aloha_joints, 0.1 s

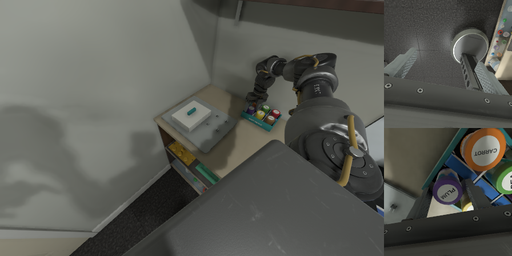R joints 95 69 -123 55 -67 17 -73, 422 -727 66, 0 0 -100, -48 -88 0, 64. L joints 163 -14 128 139 28 38 148, 305 391 368, 0 0 -100, 0 -100 0, 110. Torso joints 792. Base. Head -34 50. Camera 114 -44 634, 53 -36 -77, -56 -83 0
[2.853, -0.241, 2.231, 2.423, 0.482, 0.667, 2.577, 1.00, 1.661, 1.211, -2.148, 0.954, -1.174, 0.302, -1.273, 0.58, 0.792, 0.000, 0.000, 0.000, -0.598, 0.872]

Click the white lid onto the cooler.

[2.854, -0.241, 2.230, 2.423, 0.482, 0.667, 2.576, 1.00, 1.696, 1.218, -2.148, 0.962, -1.207, 0.291, -1.283, 0.58, 0.792, 0.000, 0.000, 0.000, -0.597, 0.872]
